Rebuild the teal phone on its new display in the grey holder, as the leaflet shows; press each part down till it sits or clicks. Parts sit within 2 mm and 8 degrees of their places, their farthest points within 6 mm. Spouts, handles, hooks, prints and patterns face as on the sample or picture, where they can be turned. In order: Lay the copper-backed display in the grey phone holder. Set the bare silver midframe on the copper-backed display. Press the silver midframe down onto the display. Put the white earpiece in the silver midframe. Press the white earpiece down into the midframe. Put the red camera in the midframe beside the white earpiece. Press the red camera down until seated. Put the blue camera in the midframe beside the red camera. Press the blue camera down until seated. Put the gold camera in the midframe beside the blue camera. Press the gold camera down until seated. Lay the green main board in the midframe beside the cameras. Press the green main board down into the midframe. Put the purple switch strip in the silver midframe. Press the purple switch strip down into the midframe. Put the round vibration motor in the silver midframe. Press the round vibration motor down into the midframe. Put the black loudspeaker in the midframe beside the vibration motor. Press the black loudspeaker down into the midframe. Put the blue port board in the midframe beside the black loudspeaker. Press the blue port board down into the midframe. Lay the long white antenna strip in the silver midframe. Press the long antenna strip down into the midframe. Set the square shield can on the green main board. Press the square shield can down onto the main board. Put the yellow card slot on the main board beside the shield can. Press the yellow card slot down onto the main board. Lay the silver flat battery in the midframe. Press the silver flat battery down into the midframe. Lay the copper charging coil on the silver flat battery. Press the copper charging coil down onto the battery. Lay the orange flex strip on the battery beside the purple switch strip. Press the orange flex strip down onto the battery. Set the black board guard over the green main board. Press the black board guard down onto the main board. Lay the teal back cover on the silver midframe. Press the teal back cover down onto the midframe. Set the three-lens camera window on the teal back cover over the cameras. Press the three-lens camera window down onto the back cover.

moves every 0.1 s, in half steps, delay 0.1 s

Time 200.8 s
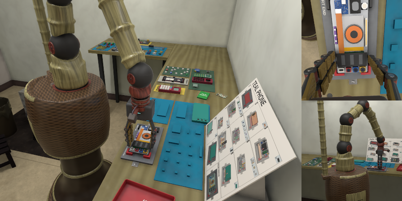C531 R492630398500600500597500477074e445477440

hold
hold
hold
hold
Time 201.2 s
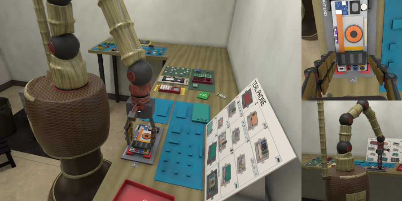C531 R492628398500600500597500477074e444476441

R496496502499500498460
R496496502499500498460
R498496501500500500460
hold
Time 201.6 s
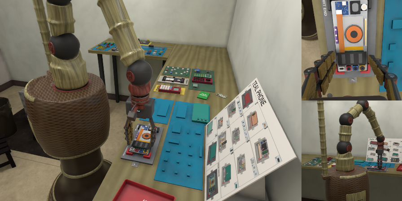C531 R492628398501600500597499477074e444476441

hold
R496498502500500500460
R496496502500500500460
R496496502500500500460
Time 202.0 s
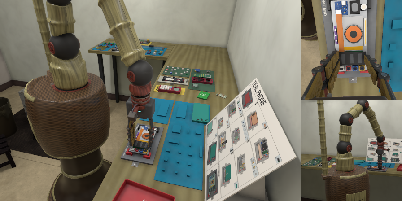C531 R492628398500600500597500477052e444476441

R497496499499500498460
R497498499499500498461
hold
R498496501
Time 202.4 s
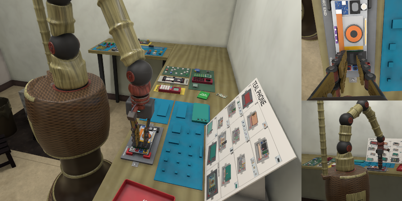C531 R492628398501600500597499477017e444476441

hold
hold
R498498501
R498500501
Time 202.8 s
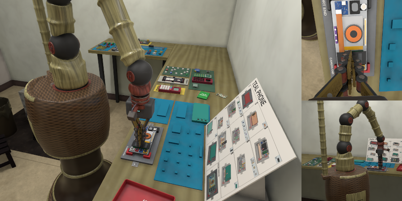C531 R492628398501600500597499477000e444476441

R498504501499500503500
R496506502
R496514502500500500500
R494526505
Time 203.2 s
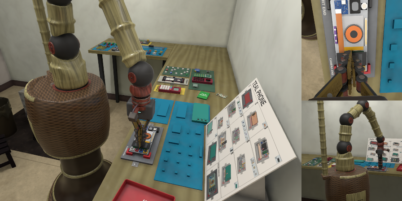C531 R492629398499600500597500477000e445476440

R490534507
R488542508
R488544508
R490540507
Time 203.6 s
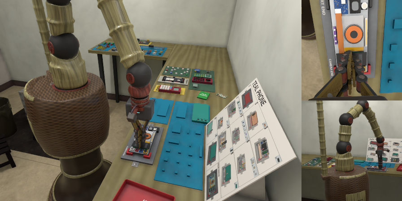C531 R492630398502600499597498477000e445477440

R492526506
R495508503
R496498502
hold
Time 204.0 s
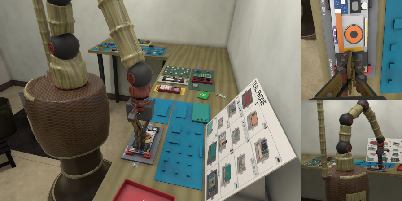C531 R492630398500600500597500477000e445477440

R496498502
hold
hold
R514482516500500500540
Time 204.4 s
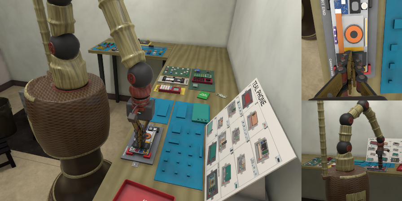C531 R492630398500600500597500477000e445477440

R532470531500500500540
R556470553500500500540
R569484567500500500540
R579494574500500500540
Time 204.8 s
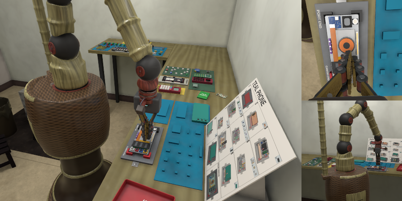C531 R500626405500600500597500476002e446475444

R583498574500500500540
R581498574502500499540
R580498577502498499540
R582496576501498497540
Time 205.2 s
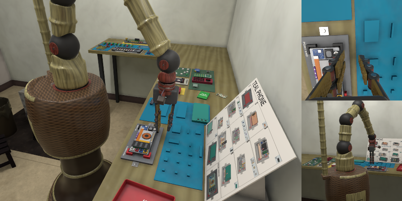C531 R517626420499600499597501476035e455477451

R582496576501500497540
R581496574501500497540
R581498574502500499536
R581498574
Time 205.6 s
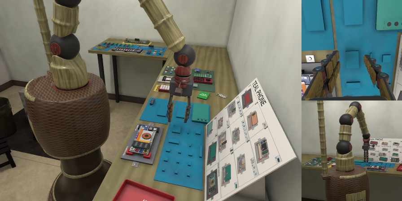C531 R534626435499600499597500477059e464480457

R584496575
R581496574
R581496573
R573500567
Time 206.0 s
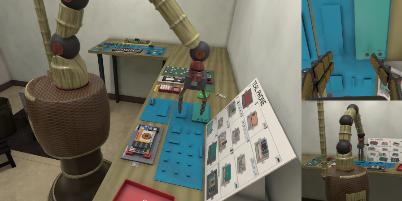C531 R551626450499600499597501477083e473485464

R563506559
R548514546
R532520531
R516514515
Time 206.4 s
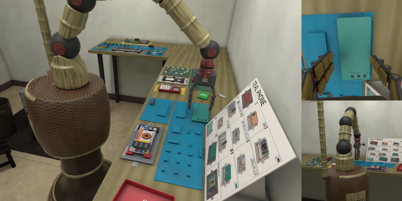C531 R563629461499600499597501477083e481492470

hold
R498496501
hold
hold
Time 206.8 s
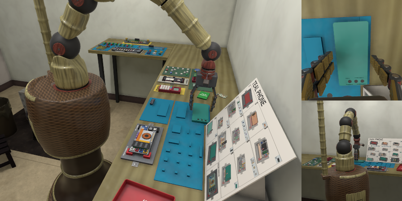C531 R564630462500600499597500477083e483494470

R498508501
R498518501
R496524500
R498518501501500497500
